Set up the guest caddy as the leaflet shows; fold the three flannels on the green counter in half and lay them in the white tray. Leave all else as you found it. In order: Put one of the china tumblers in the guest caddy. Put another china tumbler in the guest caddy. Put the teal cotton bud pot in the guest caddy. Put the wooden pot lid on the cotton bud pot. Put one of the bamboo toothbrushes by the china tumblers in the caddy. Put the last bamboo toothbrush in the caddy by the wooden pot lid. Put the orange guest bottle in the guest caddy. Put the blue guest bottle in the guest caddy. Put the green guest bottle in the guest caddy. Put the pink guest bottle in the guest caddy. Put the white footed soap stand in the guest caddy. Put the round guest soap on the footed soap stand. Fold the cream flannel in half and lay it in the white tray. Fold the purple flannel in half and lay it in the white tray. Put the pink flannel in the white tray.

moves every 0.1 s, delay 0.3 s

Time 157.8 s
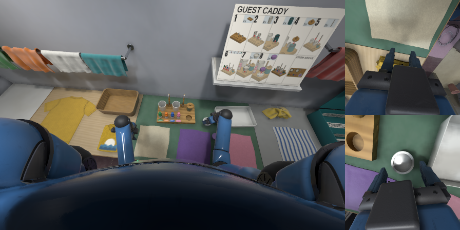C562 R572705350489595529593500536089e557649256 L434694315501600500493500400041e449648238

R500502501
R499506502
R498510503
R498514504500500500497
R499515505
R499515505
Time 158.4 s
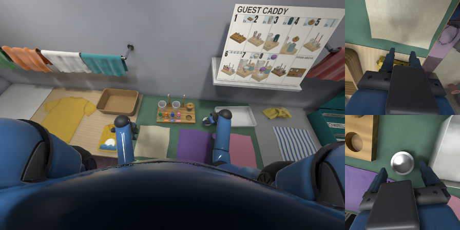C562 R572707351489595529593500536089e557649257 L434694315501600500493500400041e449648238

R498511504
R499507502
hold
R500500500
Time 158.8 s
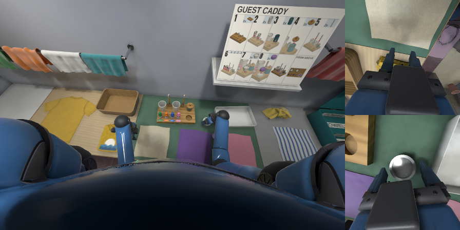C562 R571713352489595529593500536086e557648259 L434694315501600500493500400041e449648238

R500500500499500500493
R500500500
R500499500500500500493
hold
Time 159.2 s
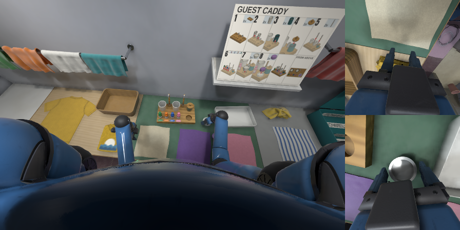C562 R571715353489595529593500536080e558648260 L434694315501600500493500400041e449648238

R500500500500500500493
hold
hold
hold
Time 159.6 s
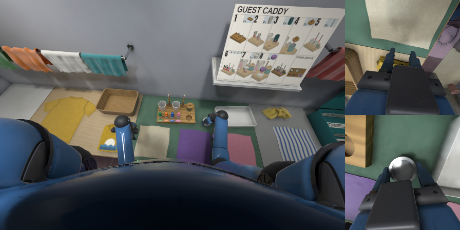C562 R571715353489595528593500536072e558648260 L434694315501600500493500400041e449648238

hold
hold
R500501500
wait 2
R500498500
R499494500
R499488500
R498483500
R497479500
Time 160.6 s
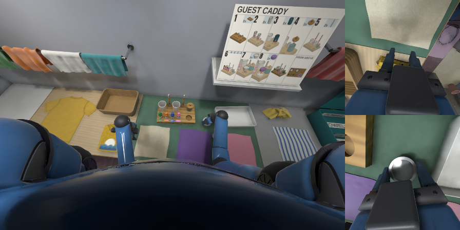C562 R571715353489595528593500536071e558648260 L434694315501600500493500400041e449648238

R495477500
R490480502
R485486503
R480492504
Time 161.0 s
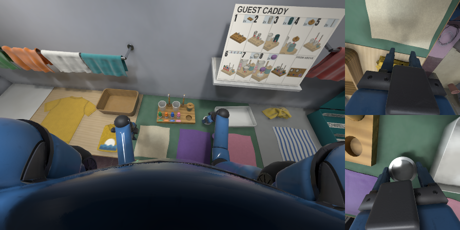C562 R569707353489595528593500536071e557648259 L434694315501600500493500400041e449648238

R475496506
R471498507
R468499507
R466500507
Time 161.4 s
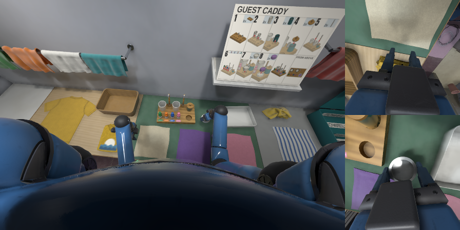C562 R562702355489595528593500536071e556648259 L434694315501600500493500400041e449648238

R465500508
R468499507
R472499506
R477499505
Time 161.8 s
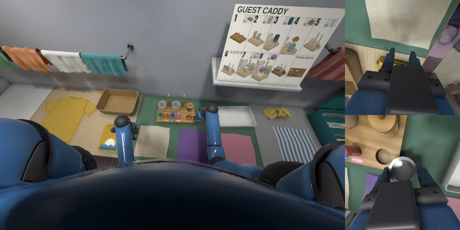C562 R547702358489595528593500536071e553648262 L434694315501600500493500400041e449648238

R482500504
R489503502
R494505501
R497506500
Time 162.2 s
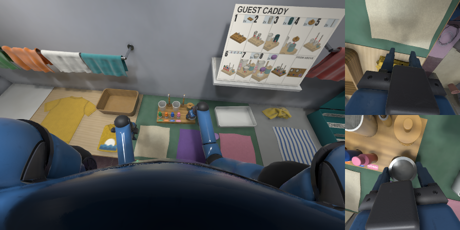C562 R536702361489595528593500536071e551647265 L434694315501600500493500400041e449648238

R499505500
R500503500
hold
hold
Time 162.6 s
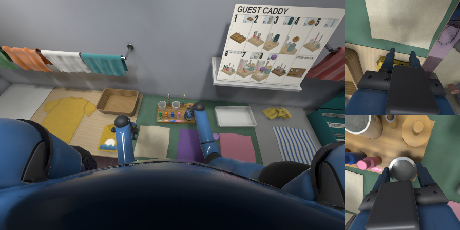C562 R533704361489595528593500536071e551647265 L434694315501600500493500400041e449648238

hold
R501501500
R501503500
R501504500
R500505499
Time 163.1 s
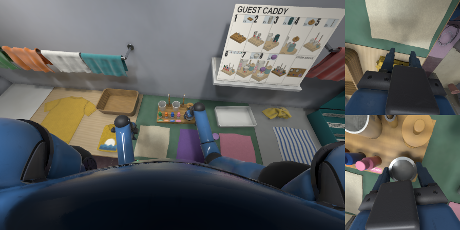C562 R533705361489595528593500536071e551647266 L434694315501600500493500400041e449648238

R500507499
R500507499
R500506500
R500506500
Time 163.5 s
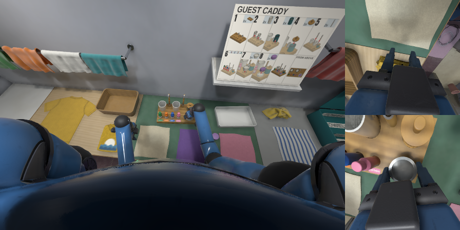C562 R533708361489595528593500536071e551647266 L434694315501600500493500400041e449648238

R500505500
R500504500
hold
hold
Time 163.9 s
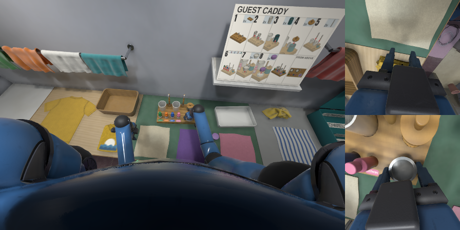C562 R533711361489595528593500536071e551647266 L434694315501600500493500400041e449648238

R500501500500500500513
hold
hold
hold
R500500500
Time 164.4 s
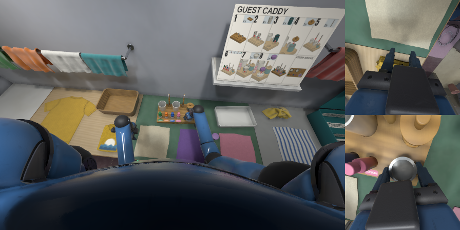C562 R533712362489595528593500536071e551647266 L434694315501600500493500400041e449648238

hold
R500499499
R500497498
R501493498
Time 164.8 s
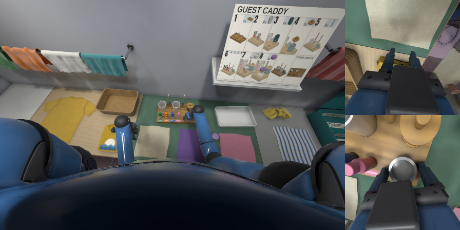C562 R533712361489595528593500536084e551647266 L434694315501600500493500400041e449648238

R502488497
R502484495
R505484493
R508487491499500500500
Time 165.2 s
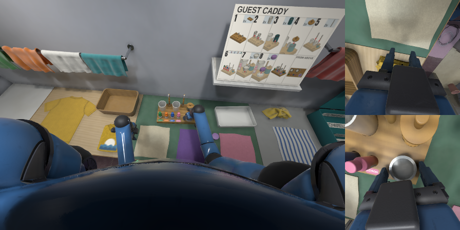C562 R534710361489595528593500536084e551647265 L434694315501600500493500400041e449648238

R513493489498500499500
R518499486497500498497
R523502483496500498500
R528502480495500498495
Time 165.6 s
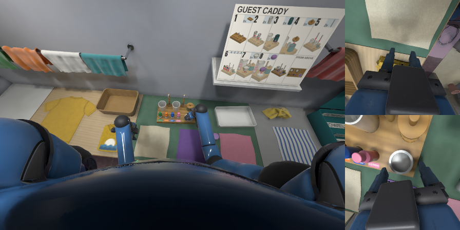C562 R537703357489595528593500536084e552648262 L434694315501600500493500400041e449648238

R532503476494500498500
R535504473494500498500
R537504472494500497500
R537504473494500497497
